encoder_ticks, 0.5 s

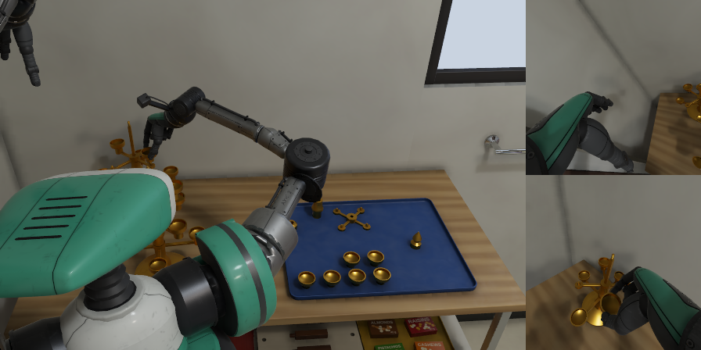R joints 124 64 -102 91 94 -56 44, 629 -273 234, 6 39 -92, 99 -14 0, 22, tips 16 21 124, 15 72 125, 7 45 62, -10 43 56, -22 41 51. L joints 156 -3 -81 41 83 -113 54, 478 -4 587, 11 3 -99, -95 -28 -12, 96, tips 15 12 123, 21 -106 124, 4 -106 125, -13 -107 122, -28 -104 102. Torso joints 188. Base. Camera -484 89 967, 68 -44 -58, -54 -84 1
3454,2774,893,3086,3117,1412,2554,22,16,21,124,15,72,125,7,45,62,-10,43,56,-22,41,51,3824,2017,1127,2517,2995,766,2667,96,15,12,123,21,-106,124,4,-106,125,-13,-107,122,-28,-104,102,188,0,0,2048

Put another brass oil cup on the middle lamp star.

3426,2790,886,3105,3094,1448,2560,8,16,36,121,16,58,122,7,45,62,-10,43,56,-21,41,52,3823,2018,1127,2517,2995,766,2667,96,15,12,123,21,-106,124,4,-106,125,-13,-107,122,-28,-104,102,188,0,0,2048
